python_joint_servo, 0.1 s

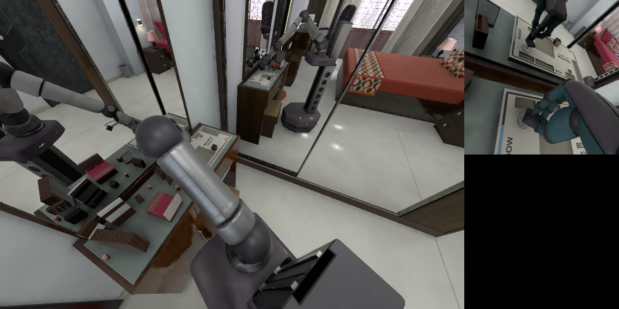R joints -16 49 -29 90 81 19 -71, 677 -23 100, 3 -3 -100, 100 3 3, 3, tips 15 37 124, 24 54 126, 6 55 125, -10 43 56, -22 42 51. Torso joints 669. Base. Head -38 48. Camera 4 106 775, 53 -41 -75, -61 -79 0
arm.servo_j([-0.276, 0.861, -0.507, 1.564, 1.407, 0.336, -1.245])
arm.gripper.move(0.003)
arm.move_thumb(0.015, 0.037, 0.124)
arm.move_index(0.024, 0.054, 0.126)
arm.move_middle(0.006, 0.055, 0.125)
arm.move_ring(-0.010, 0.043, 0.056)
arm.move_little(-0.022, 0.042, 0.051)
torso.move(0.669)
base.move(0.000, 0.000, 0.000)
head.move(-0.657, 0.843)

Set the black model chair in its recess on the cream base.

arm.servo_j([-0.276, 0.864, -0.508, 1.561, 1.404, 0.338, -1.241])
arm.gripper.move(0.000)
arm.move_thumb(0.016, 0.046, 0.121)
arm.move_index(0.023, 0.048, 0.123)
arm.move_middle(0.006, 0.051, 0.123)
arm.move_little(-0.021, 0.041, 0.051)
head.move(-0.655, 0.843)
